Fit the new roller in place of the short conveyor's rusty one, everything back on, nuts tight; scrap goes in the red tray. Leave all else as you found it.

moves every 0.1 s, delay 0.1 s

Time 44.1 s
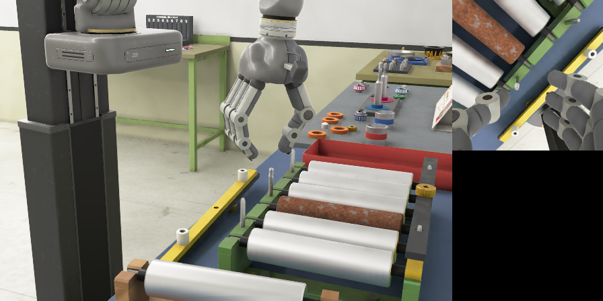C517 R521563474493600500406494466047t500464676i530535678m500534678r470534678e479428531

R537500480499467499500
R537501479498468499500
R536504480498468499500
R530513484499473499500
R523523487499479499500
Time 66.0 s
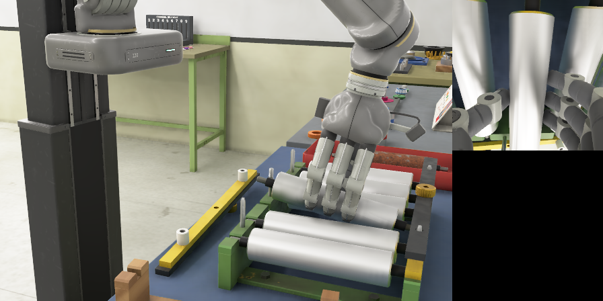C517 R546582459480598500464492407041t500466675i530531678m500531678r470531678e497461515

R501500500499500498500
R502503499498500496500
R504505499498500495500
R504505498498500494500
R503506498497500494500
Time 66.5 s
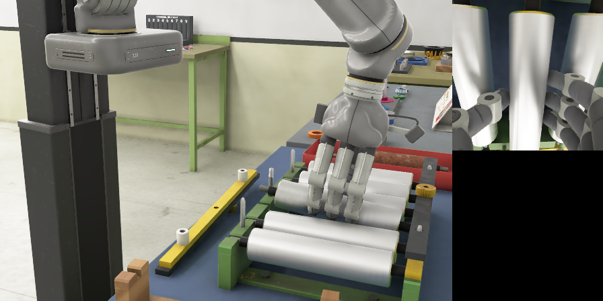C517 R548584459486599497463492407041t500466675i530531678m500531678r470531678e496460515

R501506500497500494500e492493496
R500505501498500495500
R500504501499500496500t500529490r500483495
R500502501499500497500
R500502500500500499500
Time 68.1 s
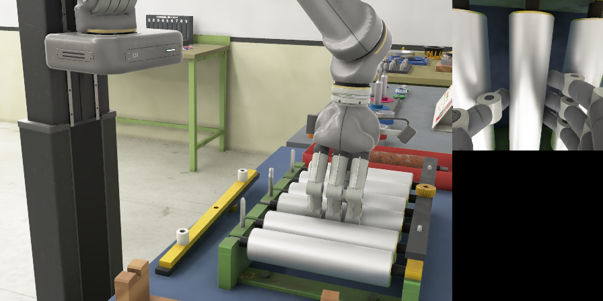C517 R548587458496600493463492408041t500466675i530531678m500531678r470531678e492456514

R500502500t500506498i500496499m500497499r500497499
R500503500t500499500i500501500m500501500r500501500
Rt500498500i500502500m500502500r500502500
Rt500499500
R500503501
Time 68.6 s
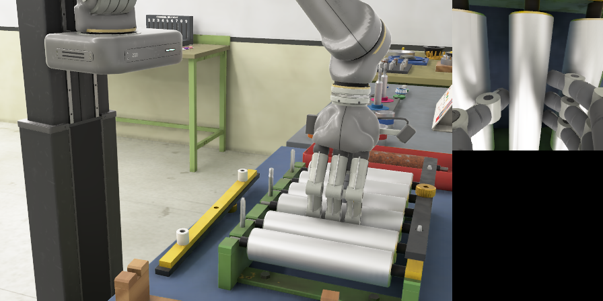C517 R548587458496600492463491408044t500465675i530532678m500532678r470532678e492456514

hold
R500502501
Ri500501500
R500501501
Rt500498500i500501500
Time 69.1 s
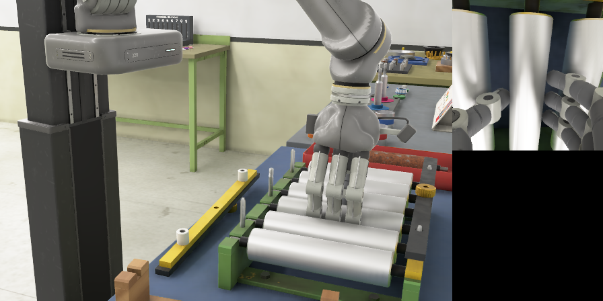C517 R548587458496600493463492408044t500465675i530532678m500533678r470533678e492456514

hold
hold
hold
R500494501
R500485501
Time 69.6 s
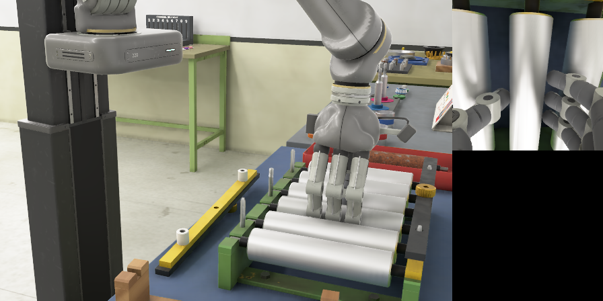C517 R548587458496600493463492408044t500465675i530533678m500533678r470533678e492456514

R500471500i500501500m500501500
R498460501500502501500t500500501r500501500
R492458504501507501500
R485464508501513500500
R474476513501522500500
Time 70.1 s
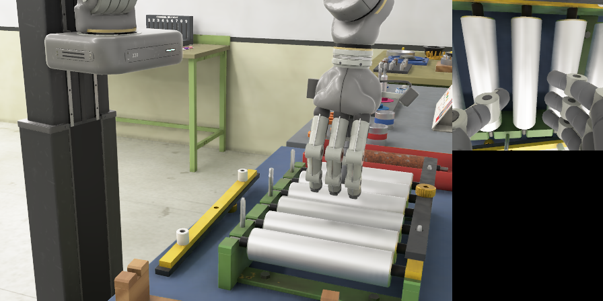C517 R547570459495600493458492409047t500463676i530534678m500534678r470533678e489446518

R466488518501529500500
R463496521501533500500
R462499521502534500500e486480512
R461500521502533501500e485482511
R461500520502533501500
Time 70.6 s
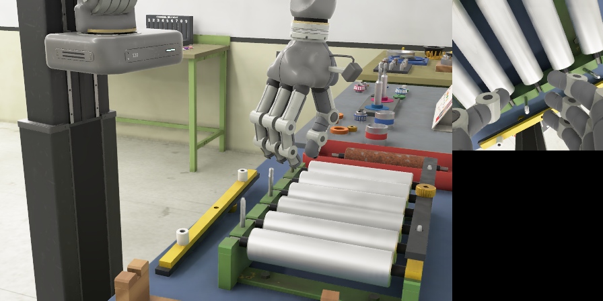C517 R529563470494600498417494444047t500464676i530534678m500534678r470534678e481432527

R462500521502534500500
R462501521501534500500
R461503520501533501500
R463507520502532501500
R470519516501526500500
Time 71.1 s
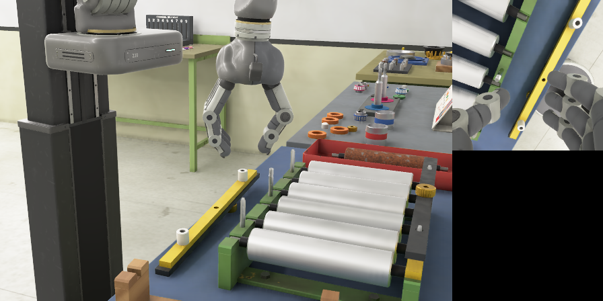C517 R508564482495600504400495506047t500464676i530534678m500534678r470534678e474423535

R478531512501519500500
R487539506501511501500
R496541502
R500532501500500500500
R500520500e504511487
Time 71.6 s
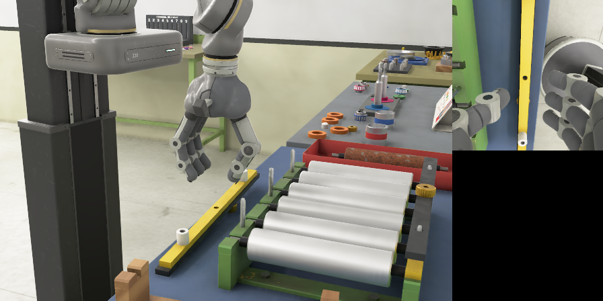C517 R498581488496600507407494537047t500464676i530534678m500534678r470534678e477428529

R499508500
R500502500
hold
hold
R500504500t500505500i500496500m500496500r500496500
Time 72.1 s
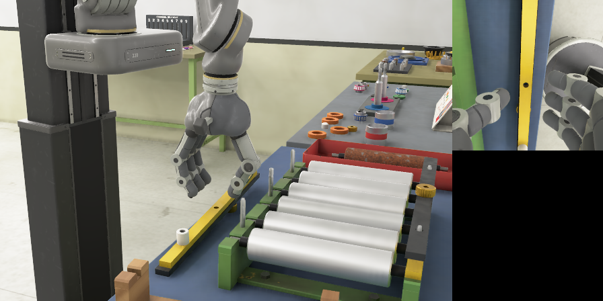C517 R498586488497600507407494537047t500464676i530534678m500534678r470534678e478431526

R500510500i500495500
R500517500t500505500i500495500m500495500r500495500
R500521499t500505500i500495500m500496500r500496500
R500518500t500504500i500496500m500496500r500496500
R500512500t500507498i500496499
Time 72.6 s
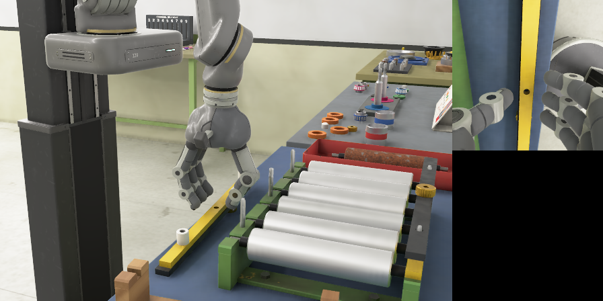C517 R498593488496600507407494537037t500469676i530529678m500529678r470529678e481436522

R500506500t500502500i500498500m500498500r500498500
Rt500507498i500496499m500497499r500497499
Rt500499500i500501500m500501500r500501500
Ri500501500m500500501r500500501
Rt500502501i500497501m500497501r500497501
Rt500509501i500489501m500489501r500489501
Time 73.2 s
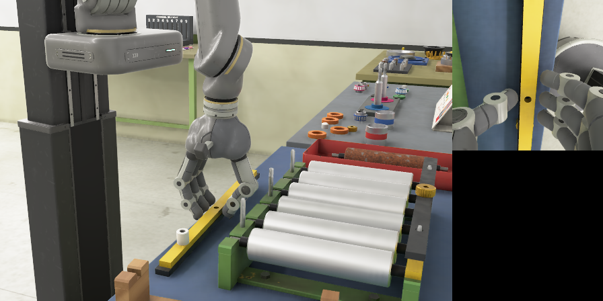C517 R498597488497600507407494537029t500474675i530525677m500526678r470526678e482438520

Rt500502500i500499500m500498499r500498499
Rt500512496i500494498m500493498r500493498
Rt500499500i500499499m500495499r500495499
Rt500511496i500492498m500492498r500492498
Rt500520491i500487496m500488496r500488496
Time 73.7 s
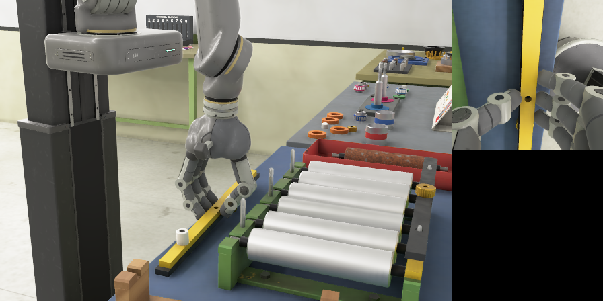C517 R498597488497600507407494537017t500480675i530520678m500519678r470519678e482438520

Rt500530485i500484494m500485494r500485494
Rt500529486
Ri500485495
Rt500527487
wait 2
R500497500
R500493500499500501500
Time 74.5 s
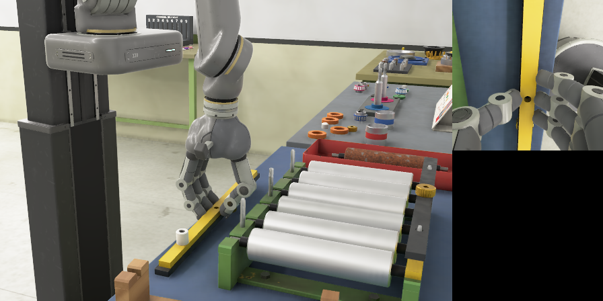C517 R498597488496600507407494537014t500481675i530518678m500518677r470517677e482438520

R500487500498500502500
R500482501496500503500
R501474502495501503500
R501469502495501504500
R501464501496500503500
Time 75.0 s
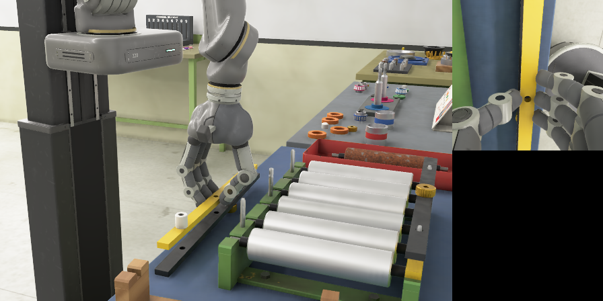C517 R498589488493600502408493538014t500481675i530518678m500518678r470518677e484433529

R501462500497500502500e489479524
R503464498499500501500
R507470497
R515478495
R522484493
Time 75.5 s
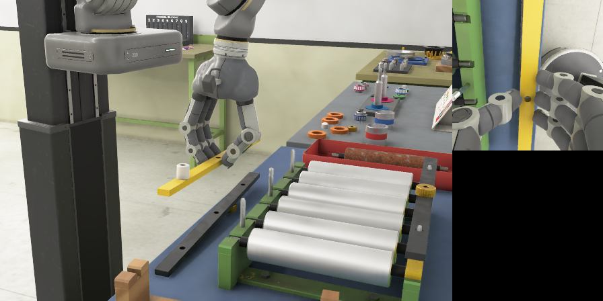C517 R499571487490599498408491538014t500481675i530518678m500518678r470518677e480423541

R527491490501500500500
R531496489
R531499489
R529500490501500499500
R522501492
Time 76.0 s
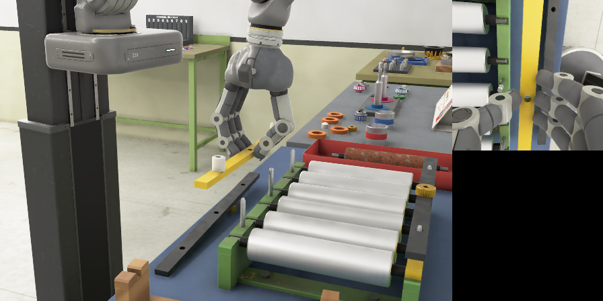C517 R514567482489599499408491538014t500481675i530518678m500518678r470518677e485427541

R515503493502500498500
R508504496503500498500
R503503498502500498500
R500501500i500484493m500485494
hold
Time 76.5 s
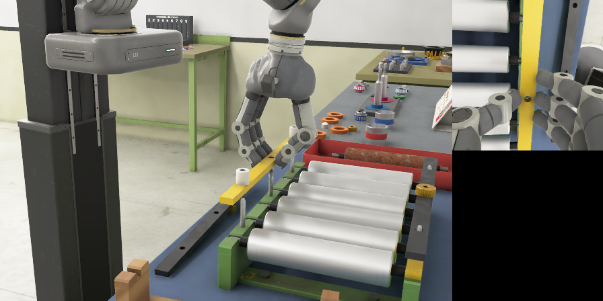C517 R522569479492600503408491538014t500481675i530518678m500518678r470518677e489431536

hold
hold
R500500500499500499500
R500502500
R500503501499500499500
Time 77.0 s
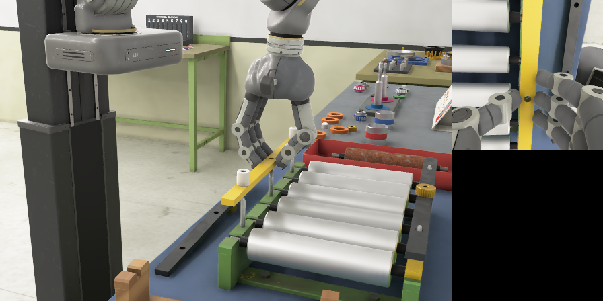C517 R522570479493600502408493538014t500481675i530517678m500518677r470518677e488431536

R500504501
R500503500
R500503500
hold
hold
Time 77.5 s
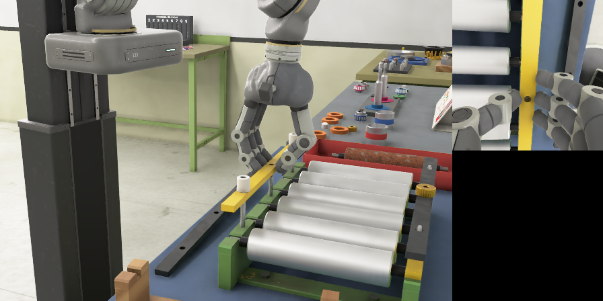C517 R522573479494600501408494538014t500481675i530517678m500518677r470518677e489432535

hold
R500501500
R500504500
R500507501
R500509501e500505493
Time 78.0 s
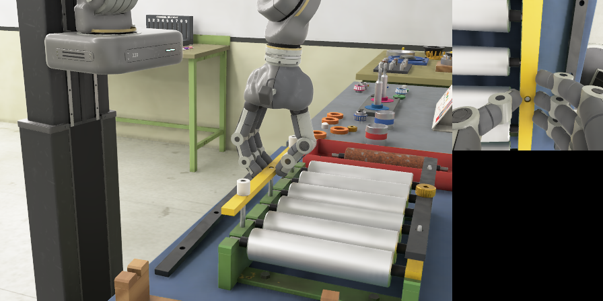C517 R522574479494600501408494538014t500481675i530517678m500518677r470518677e490433535

R500511500e501507492
R500512499e504508494
R500513500
R499511501
R499508500
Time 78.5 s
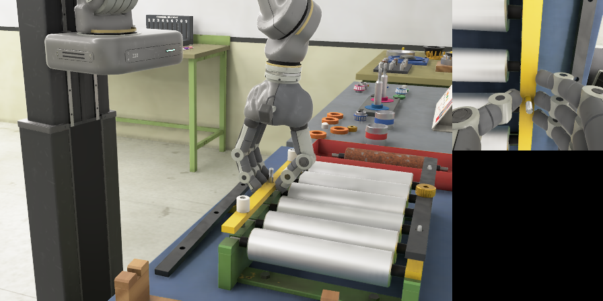C517 R522581479493600501408493538014t500481675i530517678m500518677r470518677e492437532

R499505500
R500502500
hold
hold
R500501500t500514495i500492497m500492497r500492497
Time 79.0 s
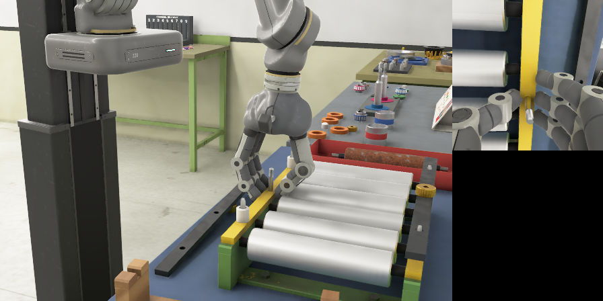C517 R522585479494600501408494538014t500481675i530517678m500518677r470518677e493439530

Rt500501500i500499500m500499500r500499500
Rt500498500i500501500m500501500r500501500
Rt500497500i500503500m500503500r500503500
Rt500497500i500504500m500504500r500504500
Rt500493500i500509500m500508500r500508500
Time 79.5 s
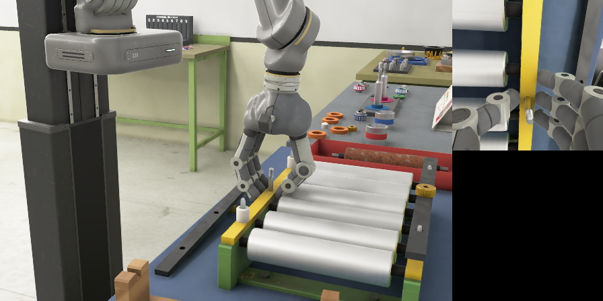C517 R522585479494600501408494538019t500478675i530520678m500520678r470520678e493439530

Rt500492500
Rt500494500
Ri500502500
Rm500501500r500501500
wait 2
R500494500
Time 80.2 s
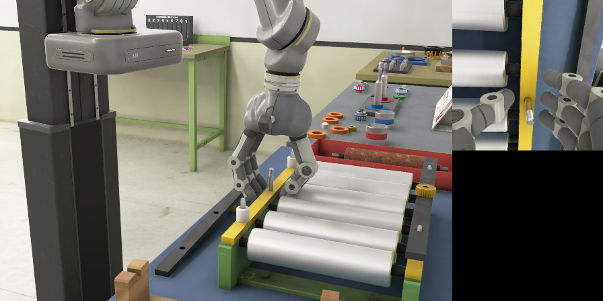C517 R522585479494600501408494538034t500470675i530528678m500527678r470527678e493439530

R500486500
R500474501
R499465501
R496464501
R489470503501500500500
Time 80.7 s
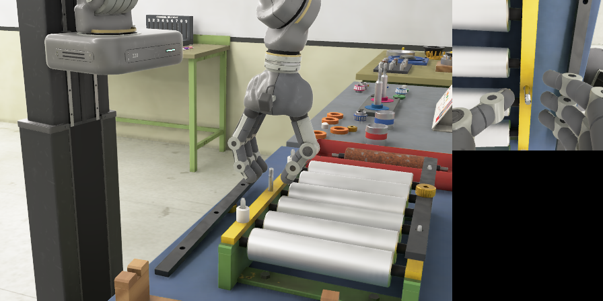C517 R522574479494600501408494538034t500470675i530528678m500528678r470528678e489433535

R477482508502500499500
R466494512503500499500
R460503515503500499500
R460511515503500499500
R468524511e490501486
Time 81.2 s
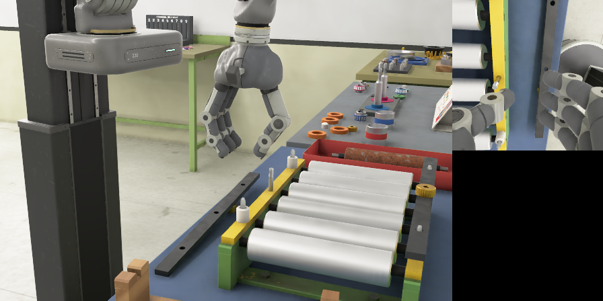C517 R508566484496600504407495537034t500470675i530528678m500528678r470528678e478423539

R480535507502500500500e501512478
R491540503
R497538501
R500528501
R500517500
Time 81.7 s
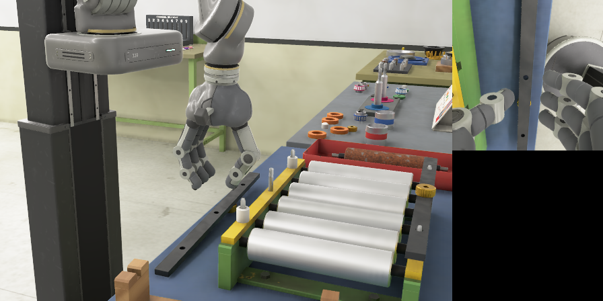C517 R498584488496600507407494537034t500470675i530528678m500528678r470528678e480430528

R500507500
R500501500
hold
R500500500
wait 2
R500500500
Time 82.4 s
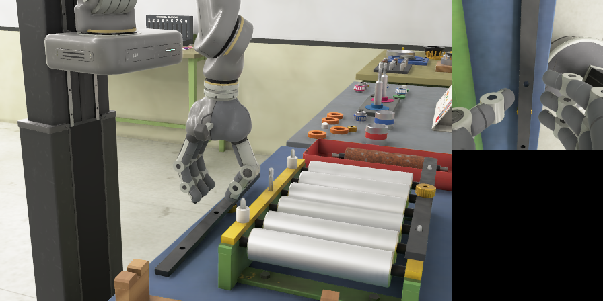C517 R498589488496600507407494537034t500470675i530528678m500528678r470528678e481433526

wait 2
R500505499
R500511499
R500518499
R500521499
R499519500
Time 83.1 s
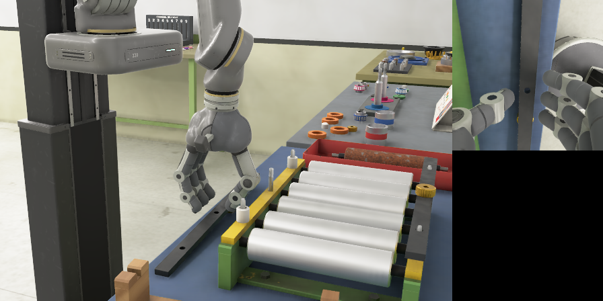C517 R498595488496600507407494537034t500470675i530528678m500528678r470528678e483436523

R499512500
R500505500
R500501500
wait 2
Rt500507500i500492500m500492500r500492500
Rt500511500i500488500m500488500r500489500
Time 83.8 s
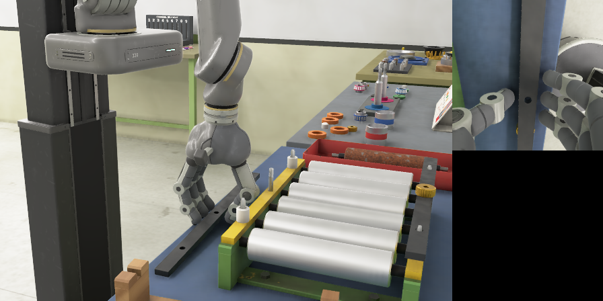C517 R498600488496600507407494537034t500470675i530528678m500528678r470528678e485440520

Ri500488500m500488500r500488500
Rt500501500i500499500m500499500r500499500
Rt500509496i500497498m500497498r500497498
Rt500521490i500491495m500491495r500491495
Rt500528486i500486494m500486494r500486494
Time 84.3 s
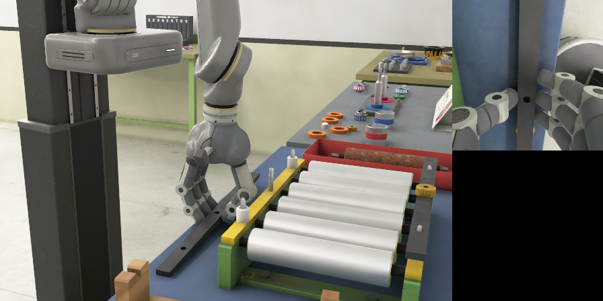C517 R498599488497600507407494537021t500476676i530520678m500520678r470521678e484440520

Rt500526488
Rt500527488i500485495m500485495r500485495
Rt500526488
hold
hold
hold
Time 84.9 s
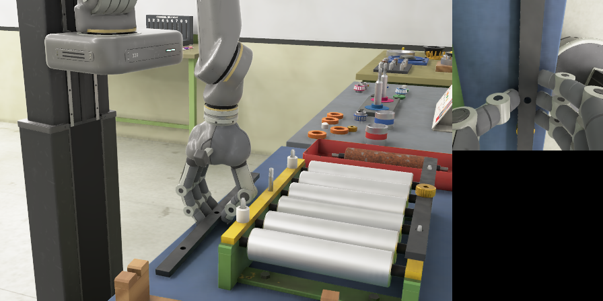C517 R498600488496600507407494537018t500478674i530519678m500519678r470520677e485440520

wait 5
R499498500
hold
hold
hold
R500492500
R500484501499500501500
R501472501498500502500
R501458501497500503500
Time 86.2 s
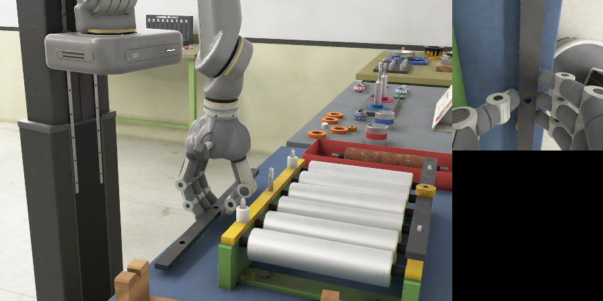C517 R497596488495600506407493537018t500478674i530519678m500520678r470520678e484438522

R501450500497500502500e489470532
R502450500e484472527
R507454497500500501500e487479523
R517460494e493488517
R530473489e504500508
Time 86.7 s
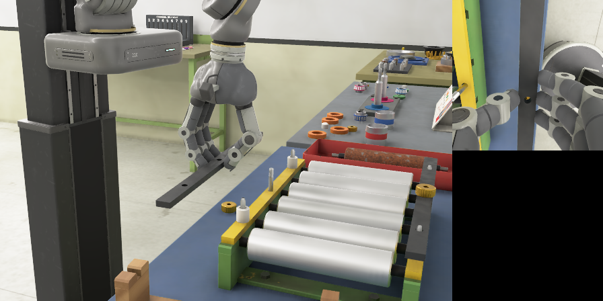C517 R500571487493600503408492538018t500478674i530519678m500519678r470520678e479424537

R540486485e515510499
R543495485e520516494
R539499487e519517493
R525503492
R512506496
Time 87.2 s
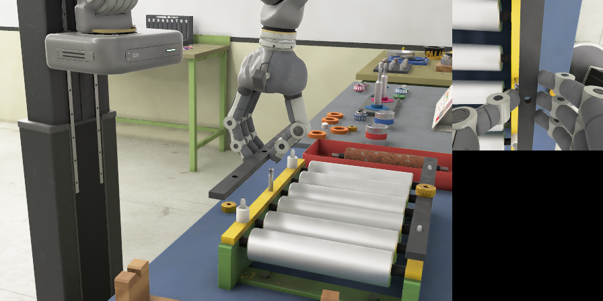C517 R520567480492600504408491537018t500478674i530519678m500519678r470519678e486429538

R503503498
hold
hold
hold
R500499500499500499500
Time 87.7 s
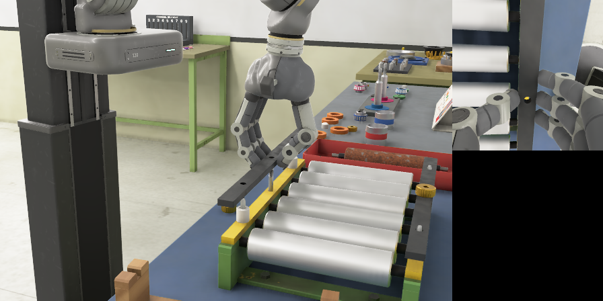C517 R522569479492600503408492538018t500478674i530519678m500519678r470520678e489432536

R500501500
R499502500499500499500
R499503500
R500503500
R500501500
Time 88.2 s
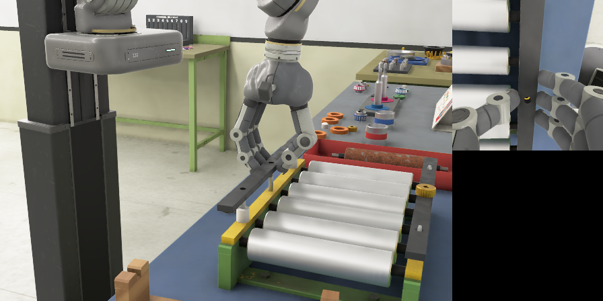C517 R522572479494600502408493538018t500478674i530519678m500519678r470520678e489432536

R500499500
hold
hold
R500499501
R500502501
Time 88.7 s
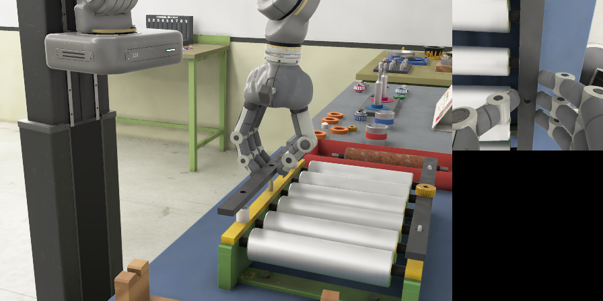C517 R522573478494600502408493538018t500478674i530519678m500519678r470520678e490433535

R500503500
R500503500
R500503500
R499502501
hold
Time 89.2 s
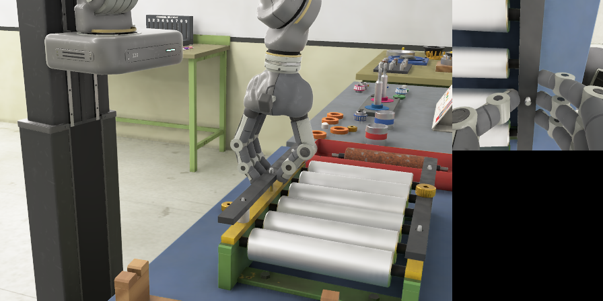C517 R522577479494600502408493538018t500478674i530519678m500519678r470520678e491435534

R500498500
hold
hold
hold
Rt500525489i500485494m500484494r500484494
R500500501t500519492i500494498m500487495r500494498
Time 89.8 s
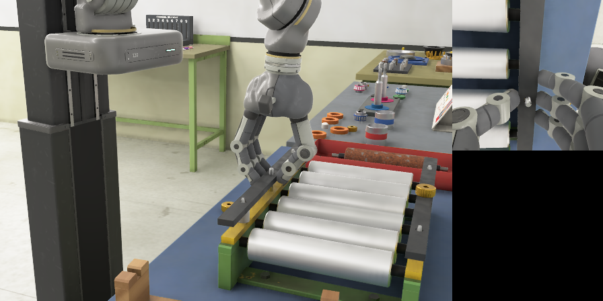C517 R522577478494600502408493538018t500478674i530519678m500519678r470520678e491435534

Rt500503503i500512504m500505503r500512505
Rt500470510i500561503m500528506r500553505
Rt500440505i500593487m500561502r500583493
Rt500434499m500554500r500583480
R499500500i500552475m500540495r500554478
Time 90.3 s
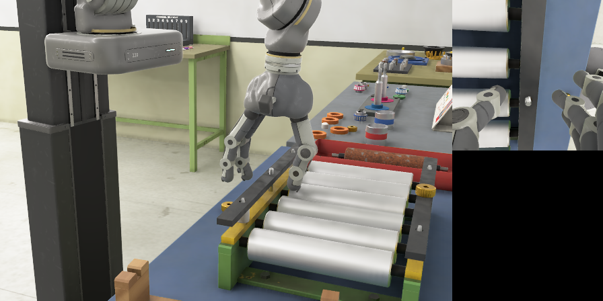C517 R522577479494600502408493538089t500445684i530588679m500558685r470580682e491435534

Ri500523484m500522494
Rt500488496i500513489r500514490
Rt500493497r500509492
R500497500t500503498m500493499
R500492500t500510499m500488500
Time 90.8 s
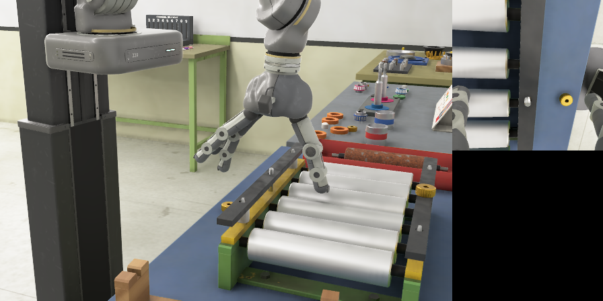C517 R522577479494600502408493538152t500409677i530623657m500589678r470623659e491435534

R499484501t500510499m500488500
R498474502t500510499m500488500
R494473507500500499500t500508499m500488500
R487483518t500507500m500488500
R479493528499500498500t500507500m500488500
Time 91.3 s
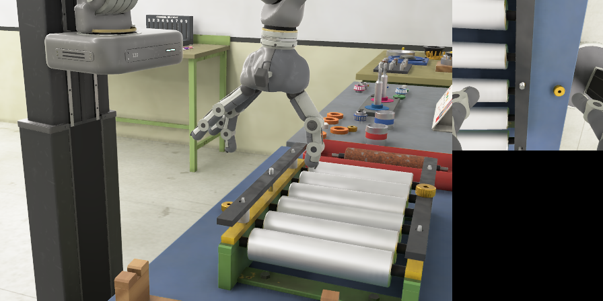C517 R520566481495600502408495538122t500424676i530624657m500569678r470619662e487429538

R473497535499500497500t500507500m500488500
R471502538499500498500t500508500m500488500e476480514
R473511535500500498500t500508500m500488500e482487509
R480523527500500498500t500509500m500488498e496498500
R488536516t500509499m500488492e511511487
